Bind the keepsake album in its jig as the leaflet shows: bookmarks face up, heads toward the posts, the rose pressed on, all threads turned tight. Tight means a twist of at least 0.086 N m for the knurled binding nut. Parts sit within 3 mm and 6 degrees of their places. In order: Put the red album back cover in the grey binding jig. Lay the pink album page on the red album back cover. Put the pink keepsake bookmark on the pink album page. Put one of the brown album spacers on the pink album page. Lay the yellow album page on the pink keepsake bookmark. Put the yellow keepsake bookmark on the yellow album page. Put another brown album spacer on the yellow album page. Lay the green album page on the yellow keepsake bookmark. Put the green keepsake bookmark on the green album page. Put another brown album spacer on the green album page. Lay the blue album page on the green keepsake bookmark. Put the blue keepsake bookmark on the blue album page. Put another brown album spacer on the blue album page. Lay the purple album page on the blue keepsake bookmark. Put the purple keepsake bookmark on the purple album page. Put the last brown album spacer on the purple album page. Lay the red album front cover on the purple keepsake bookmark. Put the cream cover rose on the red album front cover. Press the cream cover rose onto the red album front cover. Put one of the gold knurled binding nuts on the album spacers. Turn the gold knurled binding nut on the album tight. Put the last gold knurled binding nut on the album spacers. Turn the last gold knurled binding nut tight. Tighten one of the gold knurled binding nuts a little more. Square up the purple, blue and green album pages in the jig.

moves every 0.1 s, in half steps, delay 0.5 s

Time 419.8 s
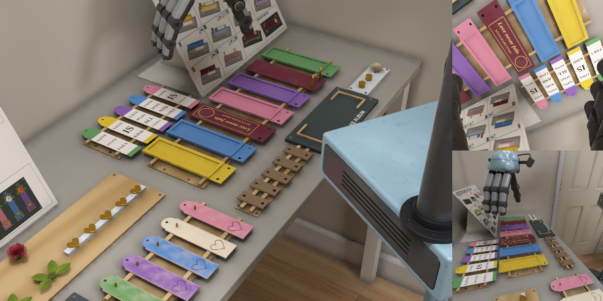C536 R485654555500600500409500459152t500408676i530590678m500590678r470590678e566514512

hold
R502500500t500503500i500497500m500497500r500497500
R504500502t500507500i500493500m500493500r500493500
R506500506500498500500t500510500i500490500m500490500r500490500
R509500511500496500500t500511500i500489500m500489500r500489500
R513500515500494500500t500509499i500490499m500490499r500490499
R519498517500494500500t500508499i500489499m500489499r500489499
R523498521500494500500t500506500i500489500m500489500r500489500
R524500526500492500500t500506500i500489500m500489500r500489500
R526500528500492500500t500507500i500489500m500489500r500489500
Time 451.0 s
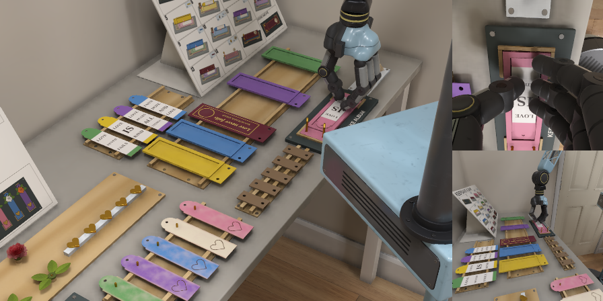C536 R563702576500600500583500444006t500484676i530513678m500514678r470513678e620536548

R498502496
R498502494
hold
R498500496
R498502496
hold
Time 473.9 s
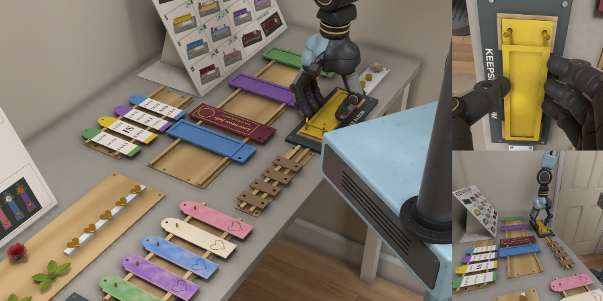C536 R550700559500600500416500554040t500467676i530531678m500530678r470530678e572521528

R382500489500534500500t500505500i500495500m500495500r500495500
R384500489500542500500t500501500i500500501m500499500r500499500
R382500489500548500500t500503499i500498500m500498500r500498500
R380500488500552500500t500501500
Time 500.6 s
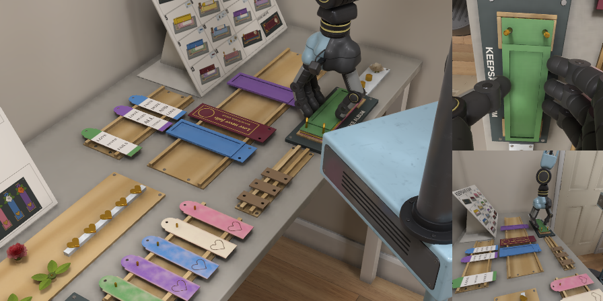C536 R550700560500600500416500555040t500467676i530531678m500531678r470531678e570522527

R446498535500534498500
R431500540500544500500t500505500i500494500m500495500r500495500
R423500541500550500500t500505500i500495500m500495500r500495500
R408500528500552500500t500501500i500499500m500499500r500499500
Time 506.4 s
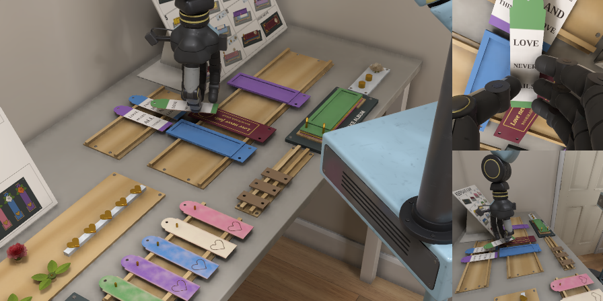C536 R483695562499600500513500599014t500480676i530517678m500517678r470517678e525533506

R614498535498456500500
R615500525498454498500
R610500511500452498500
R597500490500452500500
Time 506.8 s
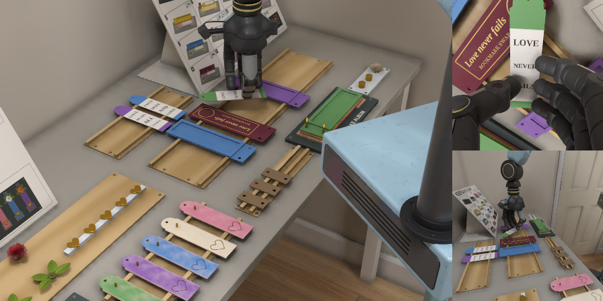C536 R509695574499600500483500599014t500480676i530517678m500517678r470517678e540529519

R582500475500454500500
R566500468500458500500
R552504467500464500500
R542510473500472500500
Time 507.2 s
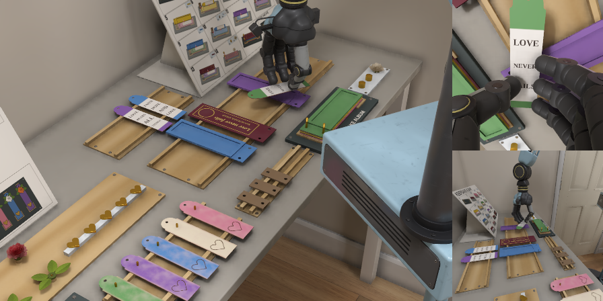C536 R534695582500600500453500588014t500480676i530517678m500517678r470517678e557526528

R529516480500480500500
R517516487498490498500
R506512496
R502506498
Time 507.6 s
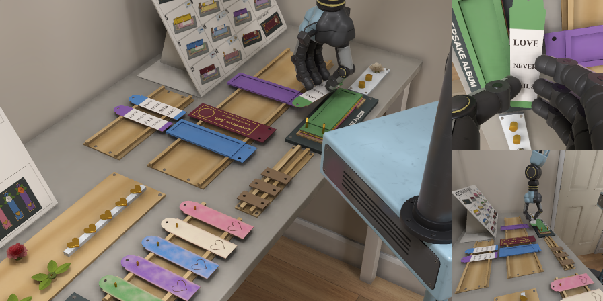C536 R553695577500600500424500565014t500480676i530517678m500517678r470517678e574522530

R502502500500500500500
hold
hold
R500502498
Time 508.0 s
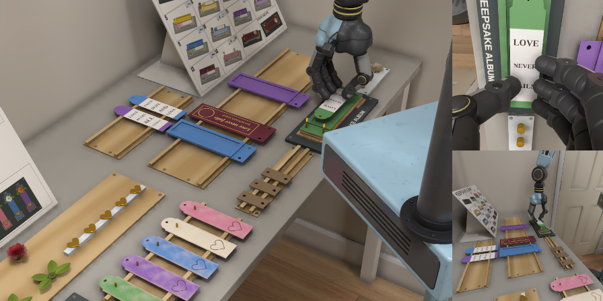C536 R558698574500600500416500555014t500480676i530517678m500517678r470517678e576523532

R500504498
R500506498500498502500
R500506500
R502502500t500501499i500500499m500500499r500500499
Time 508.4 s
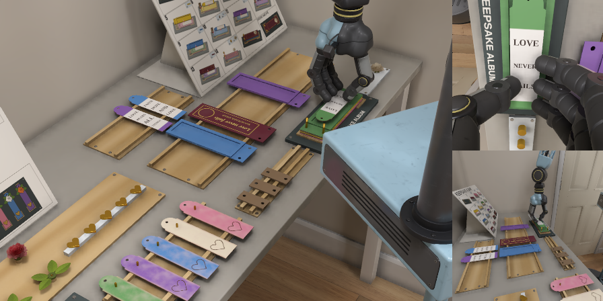C536 R559699574500600500416500555014t500480676i530517678m500517678r470517678e576523532

Rt500499500i500502500m500502500r500502500
Rt500498500i500503500m500504500r500504500
hold
Rt500498500
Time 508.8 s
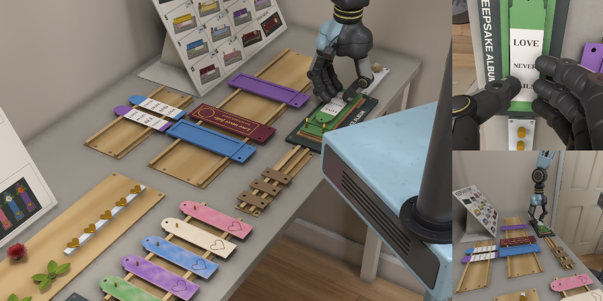C536 R559699573500600500416500554014t500480676i530517678m500517678r470517678e576523533

hold
Ri500501500
hold
hold
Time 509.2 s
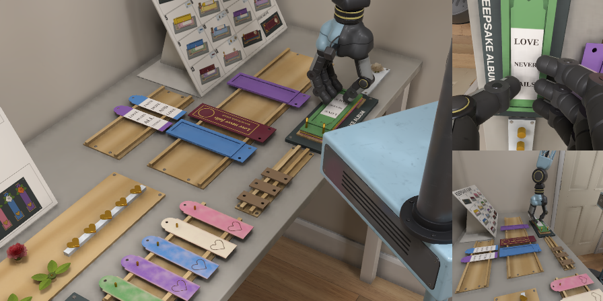C536 R559700573499600500416500554018t500479676i530519678m500520678r470520678e577523533

R500492498
R496482494500498500500
R485470477500484500500
R473464456500468500500t500501500i500499500m500498500r500498500
R456466431500450500500t500504500i500496500m500496500r500496500
R442476408500434500500t500503499i500499500m500499500r500499500
R431488391500420500500t500501500m500499500r500499500
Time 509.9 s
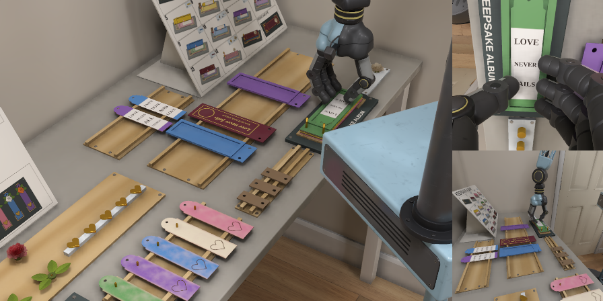C536 R559699573499600500416500554020t500477676i530520678m500521678r470521678e577523532

R425496379500412500500
R422500373500410500500t500502500i500499500m500498500r500498500
R422504373498410500500t500500501i500499500m500499500
R425512381498414500500t500501500i500500501r500499500
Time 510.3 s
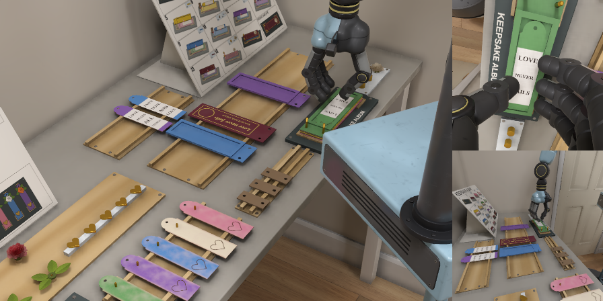C536 R552692562499600500404500529016t500479676i530519678m500519678r470519678e576516521

R433520394498422500500m500499500r500499500
R444528410498436500500t500501500i500500501e440518490
R454530427498448502500t500503499i500498499m500498499r500498499
R473526454498468502500t500501500i500497499m500499500r500499500
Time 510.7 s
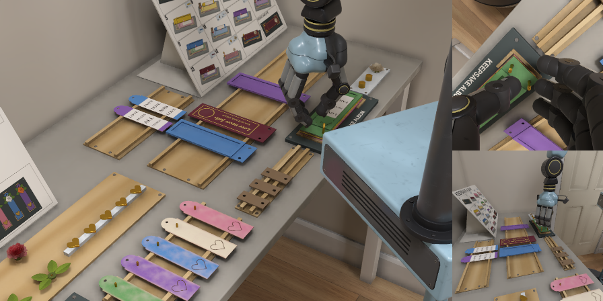C536 R536691536500600501406500466014t500480675i530519678m500518678r470518678e567513511

R487518479498484502500
R496510494i500499500
hold
hold
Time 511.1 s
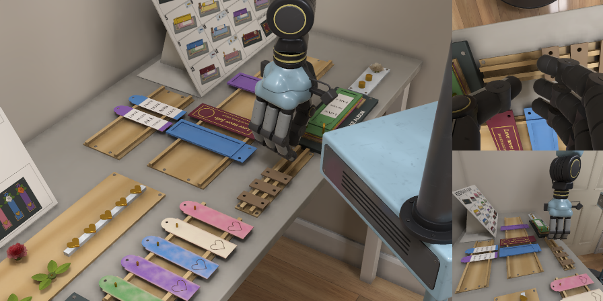C536 R522696515501600501436501423013t500481676i530519679m500517678r470517678e554516507

R500506500
R500512498502500500500
R500516498r500501500
R498518496500498500500t500501500i500499500m500498500r500498500
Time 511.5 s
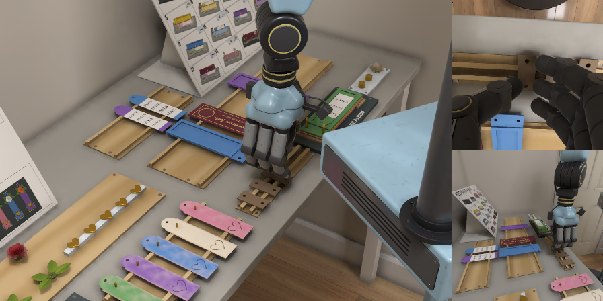C536 R520699511500600500446500416011t500482676i530517678m500516678r470516678e550518507

R500518498t500504500i500495500m500495500r500495500
R500516500
Rt500504500i500495500m500495500r500495500
Rt500504500i500495500m500495500r500495500
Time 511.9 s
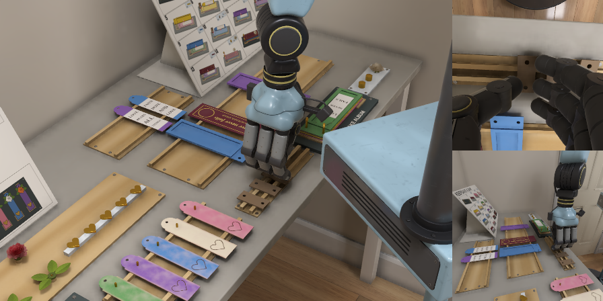C536 R520700511500600500446500416011t500482676i530517678m500516678r470516678e548519506

Rt500504500i500495500m500495500r500495500
Rt500501500i500498500m500499500r500499500
R502498502t500503499i500499499m500498499r500498499
R502494502t500506497i500498498m500497498r500497498
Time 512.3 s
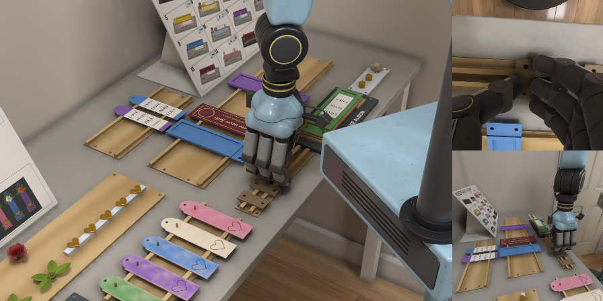C536 R519704510500600500446500416005t500484676i530513678m500512678r470512678e543521506

R500490500t500508496i500497498m500496498r500496498
R500488498
R500490500
hold
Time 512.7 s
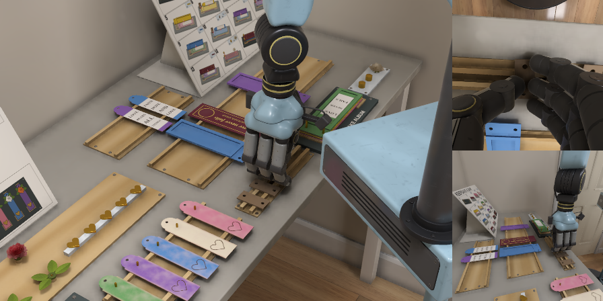C536 R519704510500600500446500416003t500485677i530511679m500511679r470511679e543521506

hold
hold
R500492500
R502482504
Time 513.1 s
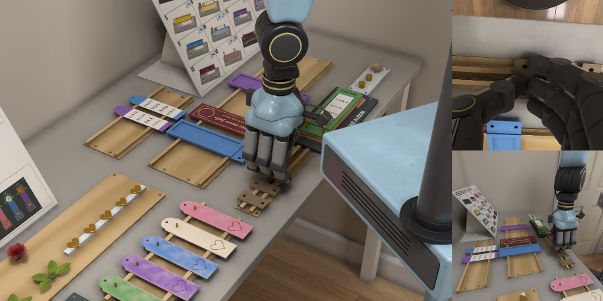C536 R519702510500600500446500416003t500485676i530511678m500511678r470511679e545520506

R511470517
R520464529
R533466548e565478512
R542474565e556484509
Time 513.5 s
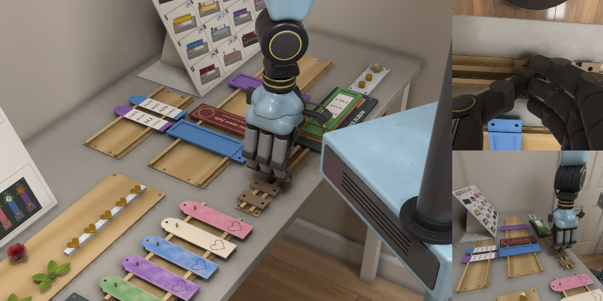C536 R519701510500600500446500416003t500485676i530511678m500511678r470511679e546520506

R545484577
R551494581
R553500581
R549502577
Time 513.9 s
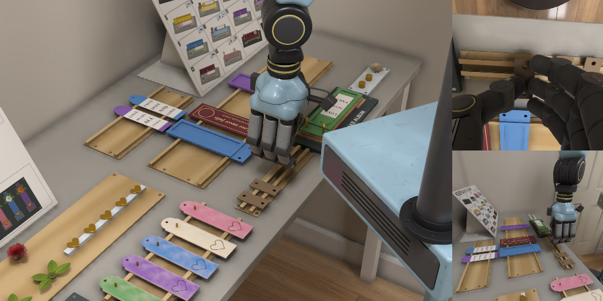C536 R522695514500600500446500416003t500485676i530511678m500511678r470511679e555516508

R542502567
R535504554
R522506533
R509504517
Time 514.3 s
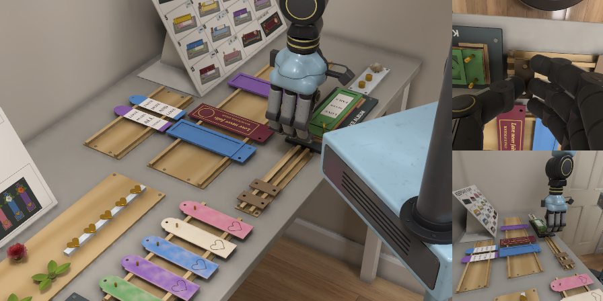C536 R532692531500600500446500416003t500485676i530511678m500511678r470511679e567514513

R502502506
hold
hold
hold
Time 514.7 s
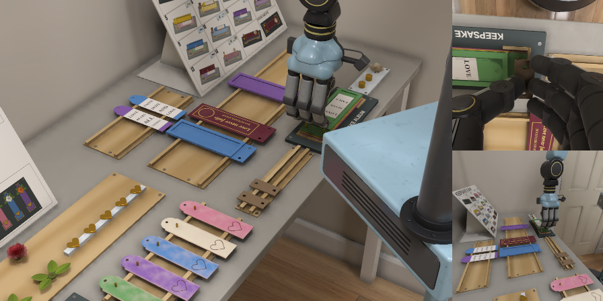C536 R541693544500600500446500416003t500485676i530511678m500511678r470511679e576516520

R500500500500502500500
hold
R500502500
R500506498
R500510498
R500510500
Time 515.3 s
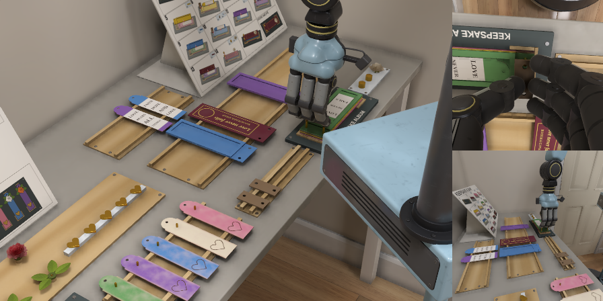C536 R541693545500600500446500416003t500485676i530511678m500511678r470511679e577516522

R500510500
R500510500
R500510500
R500510500
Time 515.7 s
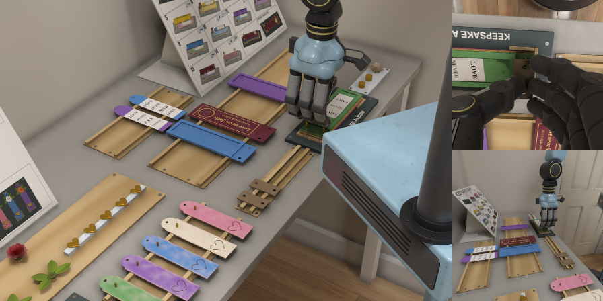C536 R542694545500600500446500416003t500485676i530511678m500511678r470511679e576517522

R500510500
R500510500
R502510500
R502510500
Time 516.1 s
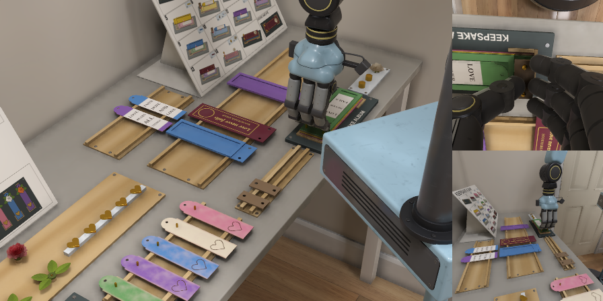C536 R541696545500600500446500416003t500485676i530511678m500511678r470511679e574518524

R500506500
hold
R500500500
hold
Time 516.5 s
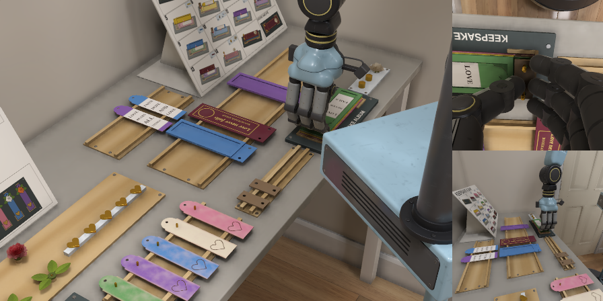C536 R541699545500600500446500416003t500485676i530511678m500511678r470511679e572520525

hold
hold
R502498502t500504498i500500499m500500499r500500499
R502492502t500499499i500504500m500504499r500504499
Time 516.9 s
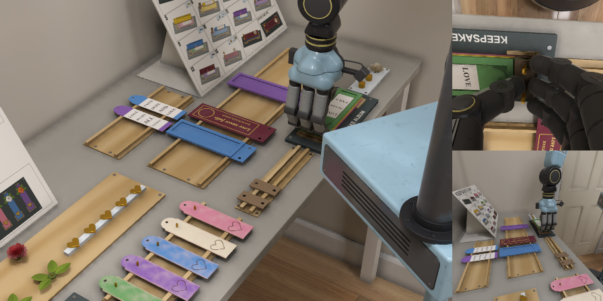C536 R541700545500600500446500416003t500485676i530511678m500511678r470511679e571520526

R498486502t500499500i500502500m500502500r500502500
R488482505t500495500i500505500m500506500r500506500
R475482512t500492500i500507500m500507500r500508500
R451488513t500490500i500510500m500510500r500510500
R423496509t500489500i500511500m500511500r500511500
R396502495t500488500i500512500m500512500r500512500
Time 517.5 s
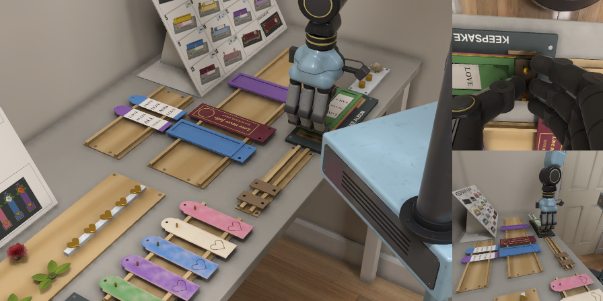C536 R542699545500600500446500416004t500485675i530513678m500512678r470512678e572520526

R379502482t500490500i500510500m500510500r500510500
R370502470
R372502464
R388506465
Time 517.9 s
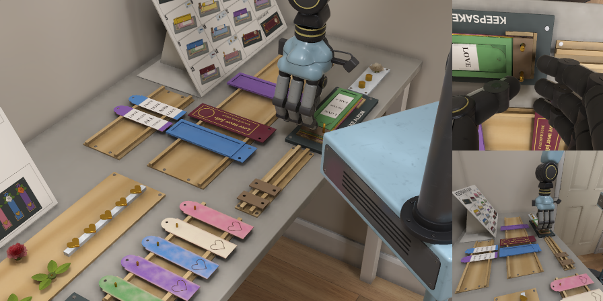C536 R532696548500600500446500416023t500476676i530522678m500522678r470522678e570520525

R410508470
R443508480
R475506490
R494504498
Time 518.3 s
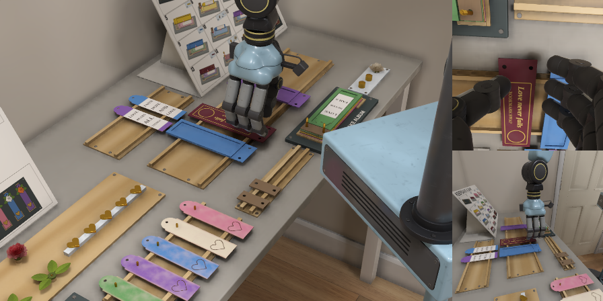C536 R505696542501600500445500416042t500467676i530532678m500532678r470532678e555525524

hold
R500500502500500500500
hold
hold
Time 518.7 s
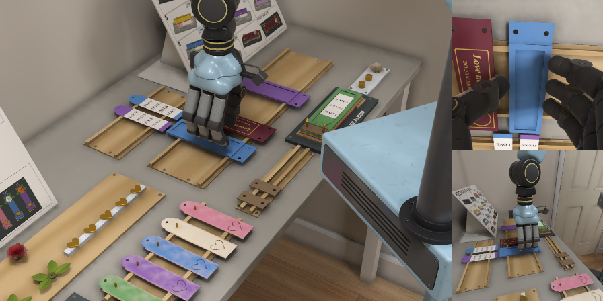C536 R492698537500600500446500416043t500466676i530532678m500532678r470532678e547528523

R502506498
R500512496
R500518496
R500520498t500501500i500499500m500499500r500498500
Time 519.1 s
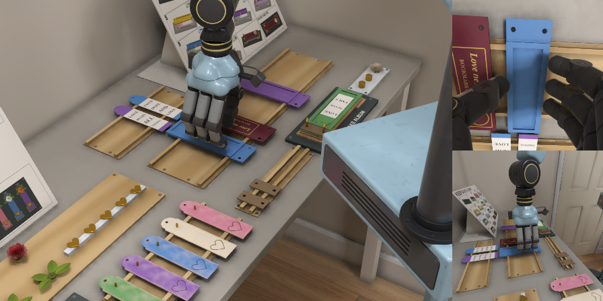C536 R491698538500600500446500416043t500466676i530532678m500532678r470532678e546528523

R500518498t500505500i500495500m500495500r500495500
R500514500t500508500i500492500m500492500r500491500
R500508500t500510500i500490500m500490500r500495500
Rt500504500i500495500m500495500r500495500
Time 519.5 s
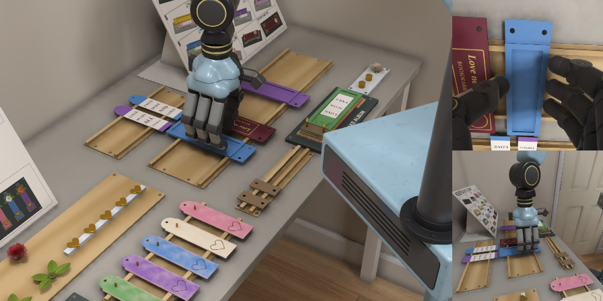C536 R491700537500600500445500416043t500466676i530532678m500532678r470532678e546529523

Rt500499500i500501500m500499500r500495500
Rt500504498i500498499m500498499r500499499
R502498500t500508498i500496499m500496499r500497499
R502494502t500512496i500494498m500495498r500495498
